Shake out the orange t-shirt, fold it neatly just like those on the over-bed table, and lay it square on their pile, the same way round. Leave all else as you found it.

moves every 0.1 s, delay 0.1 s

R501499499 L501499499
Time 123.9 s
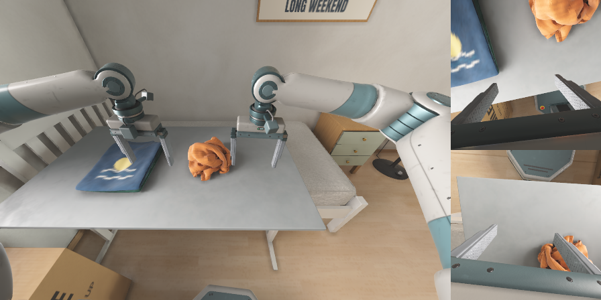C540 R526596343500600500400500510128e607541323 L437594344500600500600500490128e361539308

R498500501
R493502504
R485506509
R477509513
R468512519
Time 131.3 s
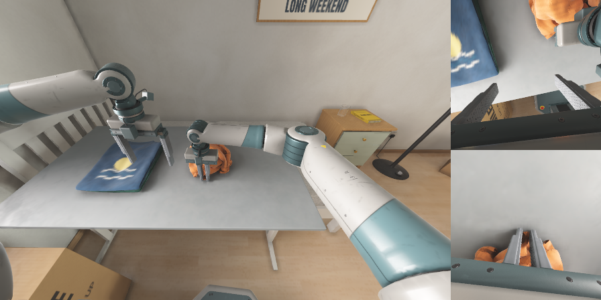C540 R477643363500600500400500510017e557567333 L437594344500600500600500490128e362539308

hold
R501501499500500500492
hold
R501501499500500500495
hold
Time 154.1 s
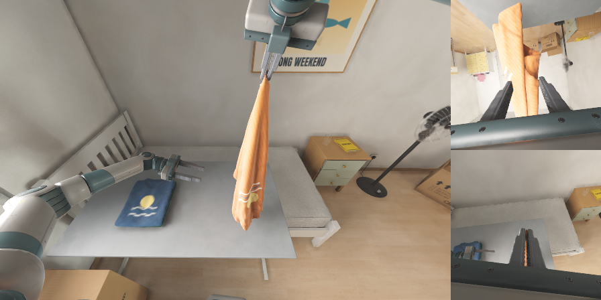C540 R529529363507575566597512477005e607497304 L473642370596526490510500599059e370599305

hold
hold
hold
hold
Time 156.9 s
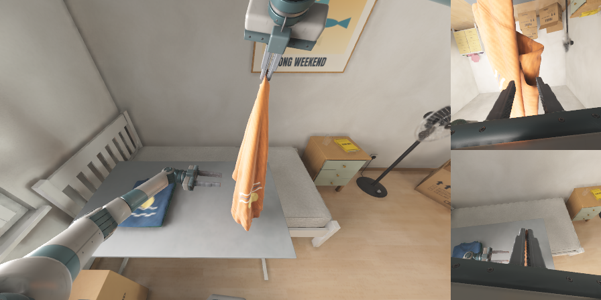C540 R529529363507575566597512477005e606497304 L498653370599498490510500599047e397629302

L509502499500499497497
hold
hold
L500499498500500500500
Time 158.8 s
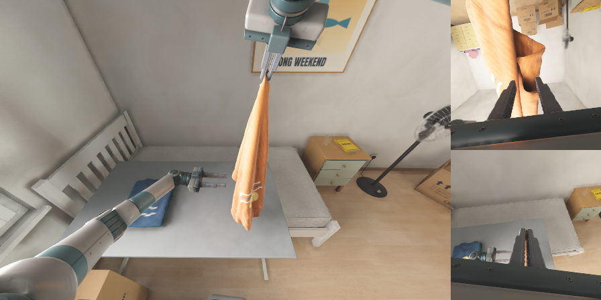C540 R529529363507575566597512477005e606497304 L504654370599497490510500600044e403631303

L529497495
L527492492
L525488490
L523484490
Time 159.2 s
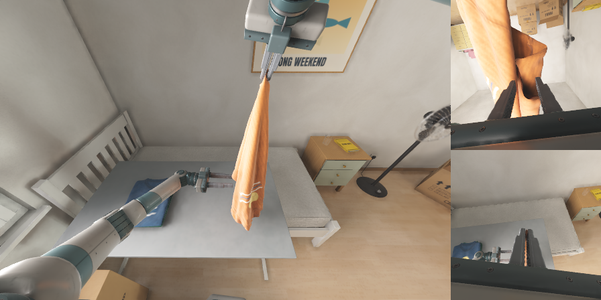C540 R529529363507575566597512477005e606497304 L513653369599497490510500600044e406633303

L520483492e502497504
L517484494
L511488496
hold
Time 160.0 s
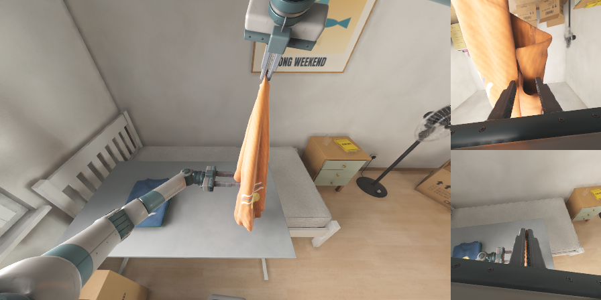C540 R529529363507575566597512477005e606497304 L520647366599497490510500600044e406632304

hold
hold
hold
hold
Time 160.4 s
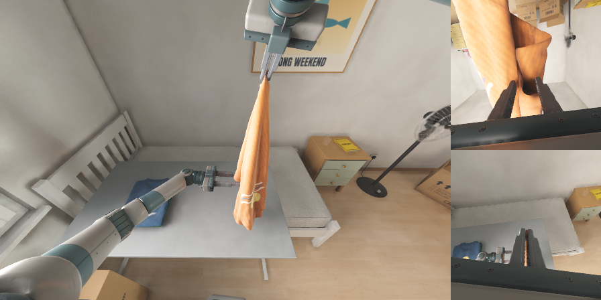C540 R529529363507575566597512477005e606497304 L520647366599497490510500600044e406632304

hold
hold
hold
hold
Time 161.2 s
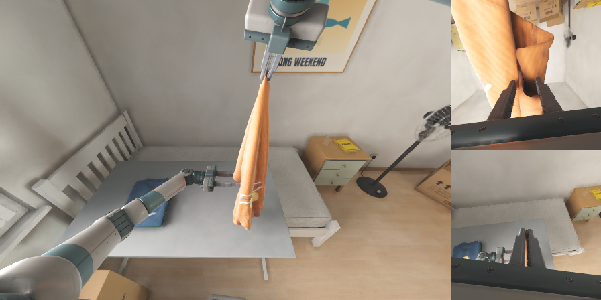C540 R529529363507575566597512477005e606497304 L520647366599497490510500600044e406632304

hold
hold
hold
hold
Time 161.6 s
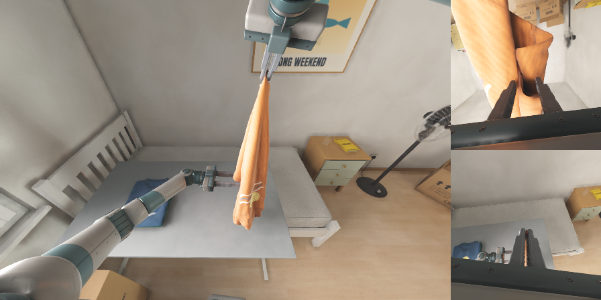C540 R529529363507575566597512477005e606497304 L520647366599497490510500600044e406632304

hold
hold
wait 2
L500498499
L500497500500500500496
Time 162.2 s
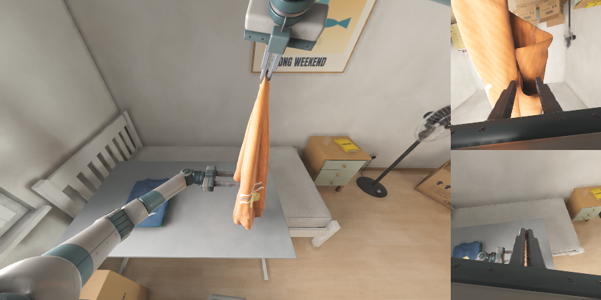C540 R529529363507575566597512477005e606497304 L520647366599497490510500600044e406632304

L500497501
L500496501500500500492
L501496501
L501496501500500500489
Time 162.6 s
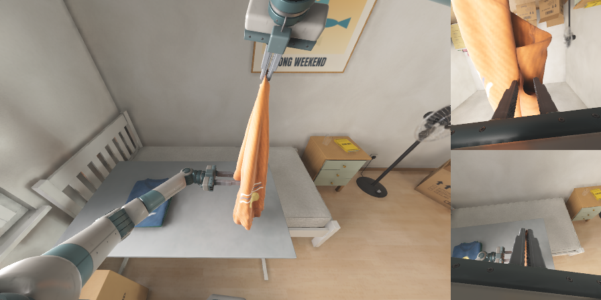C540 R529529363507575566597512477005e606497304 L520646367599497490510500600035e406632304

L501497501
L500497501500500500490
L500497501500500500490
L499496501500500500493
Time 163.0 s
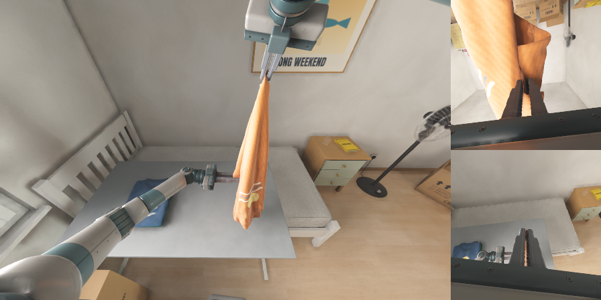C540 R529529363507575566597512477005e606497304 L520645368599497490510500600004e406631305

L500497500500500500493
L500498499500500500495
hold
hold
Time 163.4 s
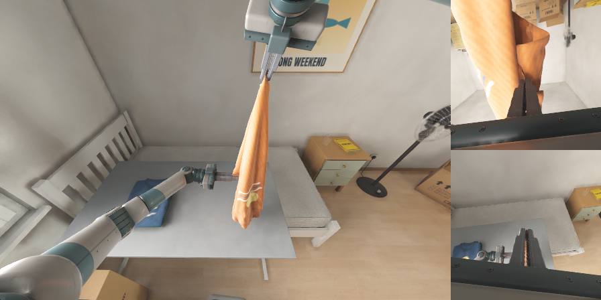C540 R529529363507575566597512477005e606497304 L520645368599497490510500600003e406631305

L500499499
hold
hold
hold
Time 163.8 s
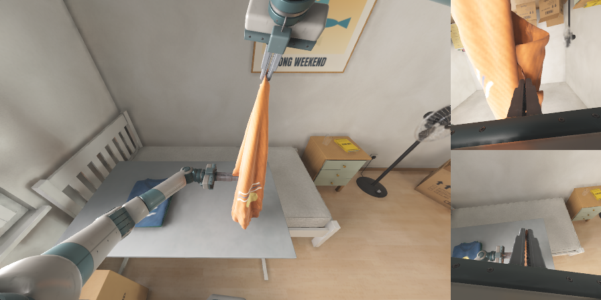C540 R529529363507575566597512477005e606497304 L520645368599497490510500600003e406631305

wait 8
L495495499501500501500
R502499498 L489491499501500503500
R503499498 L480485500501500505500
R504499498 L473481501501500506500
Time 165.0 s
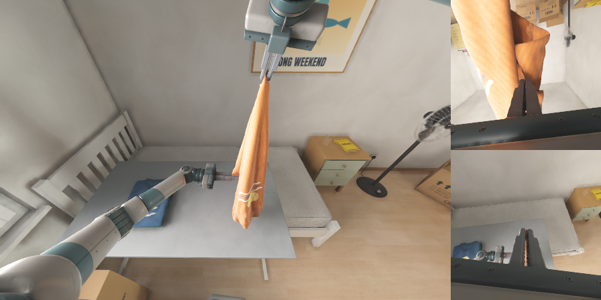C540 R530529363507575566597512477005e606497304 L517643368600499490510500600003e403629305

R505499498501500500500 L465473502501500508500
R508499497 L459467503501501510500
R510499497 L455462503501501511500
R513499497501500500500 L455459503501501512500e455454508
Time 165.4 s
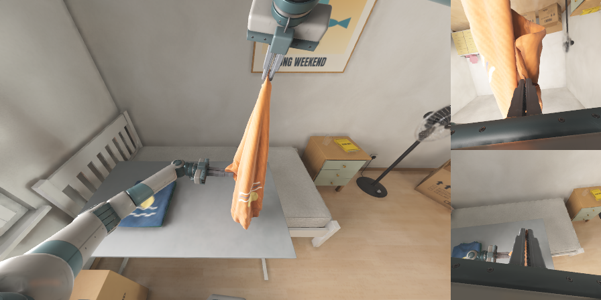C540 R531529363507574567596512477005e609498304 L508636369599507490510500600003e391620306

R515500497501500499500e513503494 L456457502501500512500
R517501497502499499500 L458455502501500513500
R521502497 L460453501502499513500
R524503497502498498500 L461452500502499513500
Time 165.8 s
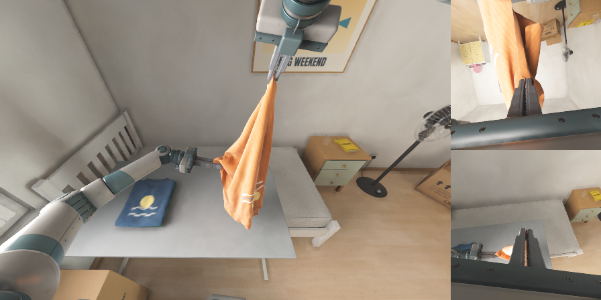C540 R536529363507573568597512477005e613498301 L494623371597521491510500600003e377605308

R527505496501498498500 L463451500502498512500
R529506497502497497500 L464450499502497512500
R530506496502497497500 L466449499502497512500
R530506497502497497500 L468448498503497513500
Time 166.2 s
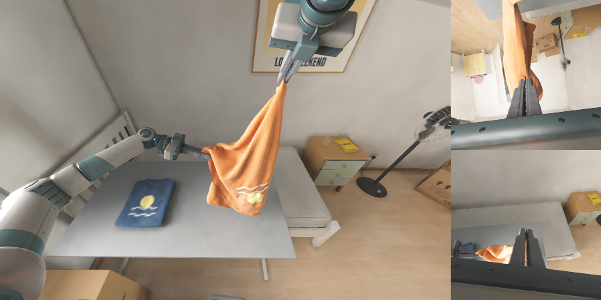C540 R543531362507572569597510480005e621502298 L482608371594534494507499600003e367590307

R529506496502497497500 L470446498503496513500
R528507497501498497500 L472445497503496513500
R526507497502498497500 L474444498503496513500
R524506497502498497500 L476443498504496513500
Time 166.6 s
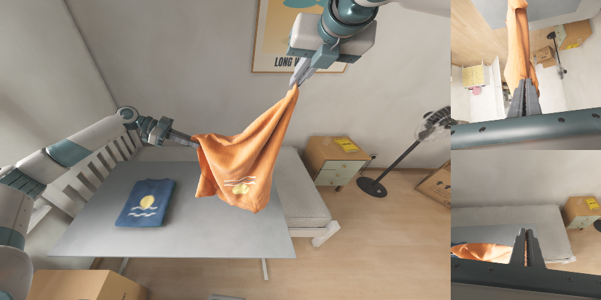C540 R552533362507570571598507483005e629506294 L472592371588547499503497600003e361576306

R521506497 L477442498504496513500e495457504
R520506496502498498500 L479441498505496513500e497456505
R519505496502499498500e517510489 L480441498505495513500
R518506496503499498500e516510489 L481441498505495513500
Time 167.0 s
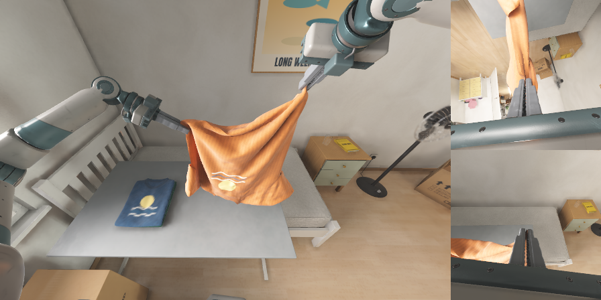C540 R559536361507568573599505485005e634509290 L464572371580560506499492600003e359562307

R517505497503499498500e516508489 L483440498506495513500
R516505497503498498500 L484441498506495512500
R514504497 L488445498506495511500
R512504497502499499500 L490451498505495510500
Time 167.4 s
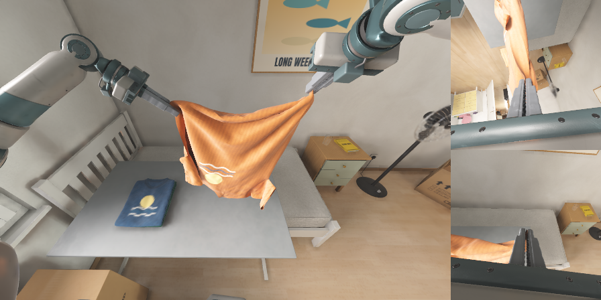C540 R564538361508566575599504487005e639512287 L459556371572568513496486599003e360550309

R509503497 L493461498504496508500
R506502498 L495471498503498506500
R504501498501500499500 L497482498
L498490498502499502500
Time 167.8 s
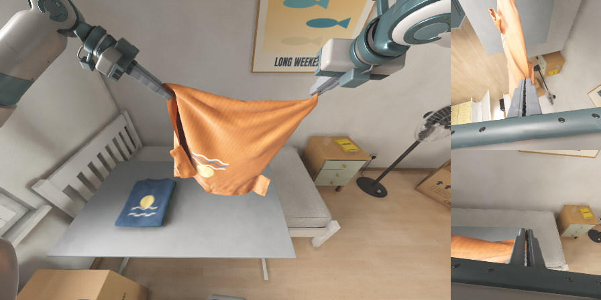C540 R566539361508565576599503487005e640514285 L457544371565574518494481598003e363543310

hold
hold
hold
hold
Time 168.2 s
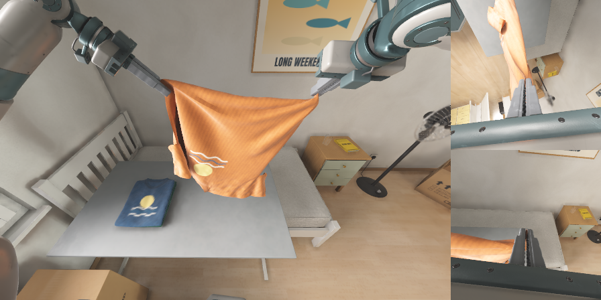C540 R567539361508564576599503487005e641514285 L457543371564574520493480598003e363542310

hold
hold
hold
hold
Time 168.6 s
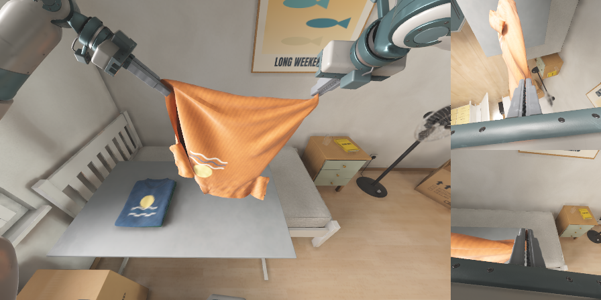C540 R567539361508564576599503487005e641514285 L457543371564574520493480598003e363542310

hold
hold
hold
hold
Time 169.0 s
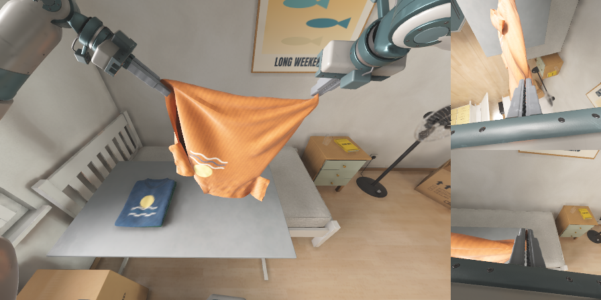C540 R567539361508564576599503487005e641514285 L457543371564574520493480598003e363542310

hold
hold
hold
hold
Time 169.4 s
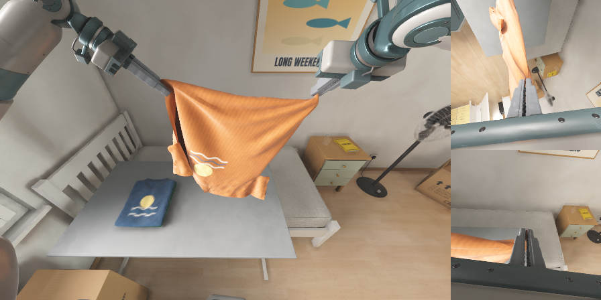C540 R567539361508564576599503487005e641514285 L457543371564574520493480598003e363542310

hold
hold
hold
hold
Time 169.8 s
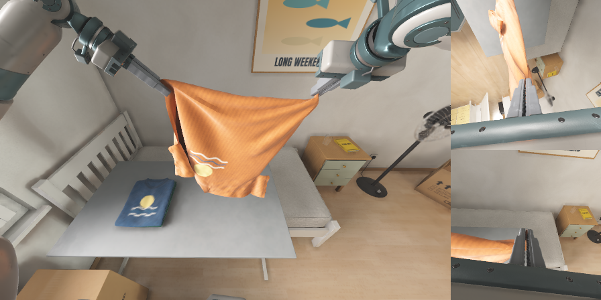C540 R567539361508564576599503487005e641514285 L457543371564574520493480598003e363542310

hold
hold
hold
hold
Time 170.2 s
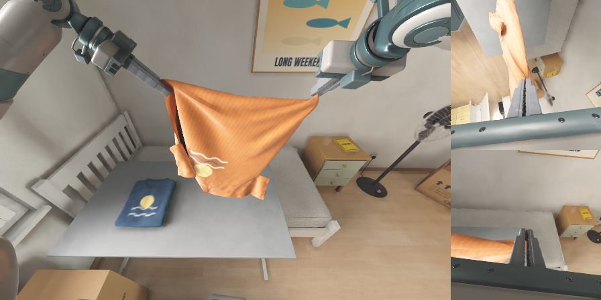C540 R567539361508564576599503487005e641514285 L457543371564574520493480598003e363542310

hold
hold
hold
hold
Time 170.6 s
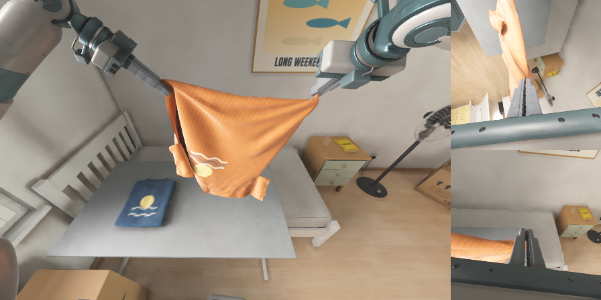C540 R567539361508564576599503487005e641514285 L457543371564574520493480598003e363542310

hold
hold
hold
hold
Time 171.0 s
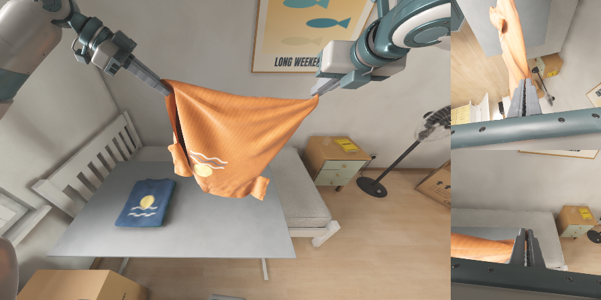C540 R567539361508564576599503487005e641514285 L457543371564574520493480598003e363542310

hold
hold
hold
hold
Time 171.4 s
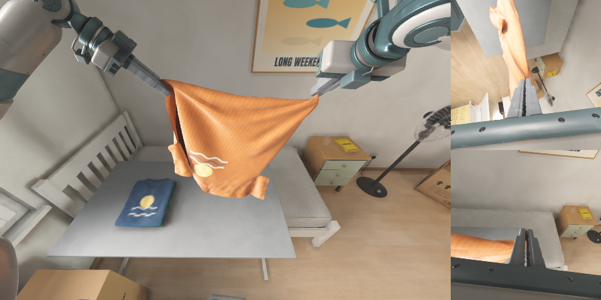C540 R567539361508564576599503487005e641514285 L457543371564574520493480598003e363542310

hold
hold
hold
hold
